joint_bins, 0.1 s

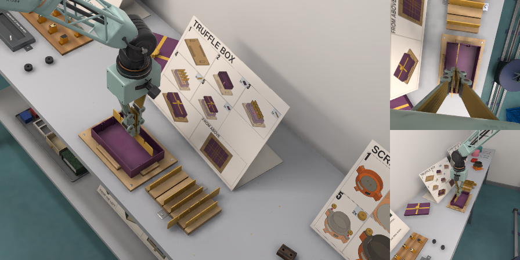R joints 11 51 83 0 46 -101, 913 -172 84, 0 0 -100, -100 1 0, 1. Torso joints 167. Camera 188 -1094 1491, 47 44 -77, 75 -66 8

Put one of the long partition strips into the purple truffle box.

128 129 128 128 127 128 0 128
